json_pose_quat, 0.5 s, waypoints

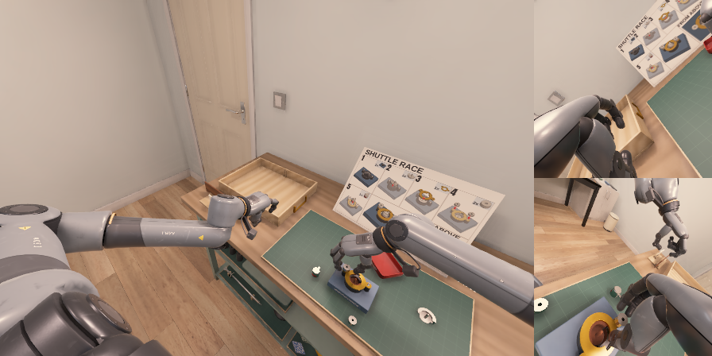R 543 5 876, -1 -1 -100, -14 99 -1, 30, tips 17 23 123, 26 70 124, 6 70 124, -13 40 67. L 558 303 927, 34 6 -94, -92 21 -32, 20, tips 17 -21 108, 26 -72 109, 6 -44 75, -13 -40 66. Camera 126 44 1440, 71 41 -57, 50 -87 0
{"right": {"position": [0.543, 0.005, 0.876], "rotation": [0.004, 0.068, -0.998, 0.004], "gripper": 0.030, "thumb": [0.017, 0.023, 0.123], "index": [0.026, 0.070, 0.124], "middle": [0.006, 0.070, 0.124], "ring": [-0.013, 0.040, 0.067]}, "left": {"position": [0.558, 0.303, 0.927], "rotation": [0.155, -0.623, 0.762, -0.086], "gripper": 0.020, "thumb": [0.017, -0.021, 0.108], "index": [0.026, -0.072, 0.109], "middle": [0.006, -0.044, 0.075], "ring": [-0.013, -0.040, 0.066]}}

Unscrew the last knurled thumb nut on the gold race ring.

{"right": {"position": [0.541, 0.007, 0.875], "rotation": [0.005, -0.266, -0.964, 0.002], "thumb": [0.016, 0.022, 0.123], "index": [0.025, 0.069, 0.124], "middle": [0.006, 0.069, 0.124]}, "left": {"position": [0.558, 0.304, 0.926], "gripper": 0.021}}
